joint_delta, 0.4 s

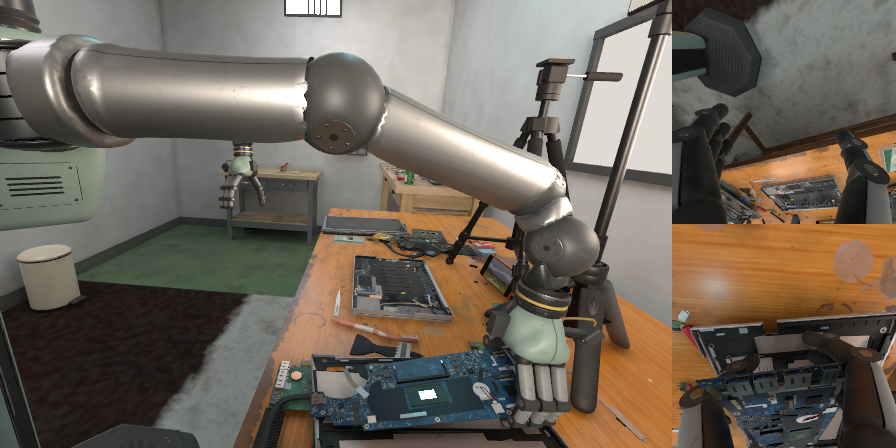R joints 97 50 -142 38 -66 41 -150, 523 -653 796, -7 5 -100, -60 -80 1, 54, tips 0 -37 142, 23 28 144, 0 35 143, -23 36 144. L joints 121 38 -123 108 -62 26 -5, 504 170 923, -7 -16 -98, 96 25 -11, 123, tips 0 71 145, 23 -70 146, 0 -70 146, -23 -69 146. Torso joints 658. Camera 90 -750 1148, 63 72 -28, 76 -65 5

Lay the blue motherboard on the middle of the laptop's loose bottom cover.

R499498497497499505499524t500486503i500523502m500516502r500515502 L500499500500500500500499t500500500i500500500m500499500r500500500
